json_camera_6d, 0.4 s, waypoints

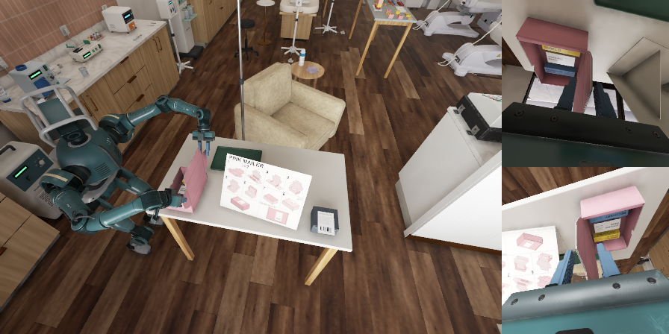R -321 145 1024, 18 12 98, -97 -15 19, 40. L -255 -73 1234, -4 97 25, 98 9 -17, 30. Base. Camera 1929, 0 -64 -76
{"right": {"position": [-0.321, 0.145, 1.024], "rotation": [-0.166, 0.982, -0.093, -0.970, -0.145, 0.194], "gripper": 0.040}, "left": {"position": [-0.255, -0.073, 1.234], "rotation": [0.185, -0.238, 0.953, 0.982, 0.085, -0.170], "gripper": 0.030}, "base": [0.000, 0.000, 0.000]}

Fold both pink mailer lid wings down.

{"right": {"position": [-0.316, 0.149, 1.050], "rotation": [-0.164, 0.982, -0.092, -0.970, -0.144, 0.196], "gripper": 0.040}, "left": {"position": [-0.254, -0.076, 1.236], "rotation": [0.177, -0.239, 0.955, 0.983, 0.082, -0.161], "gripper": 0.030}, "base": [0.000, 0.000, 0.000]}
